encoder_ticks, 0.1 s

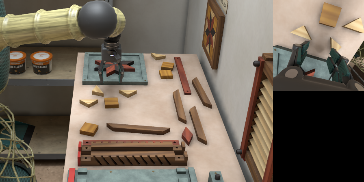R joints 111 30 60 119 97 64 -4, 606 -26 67, 0 1 -100, -100 6 0, 66. Torso joints 584. Base. Camera 407 -1705 1005, 16 85 -51, 99 -16 4
3309,2390,2725,3403,3151,2778,2007,66,584,0,0,2048

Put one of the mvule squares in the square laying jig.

3325,2449,2700,3430,3141,2782,1965,66,583,0,0,2048
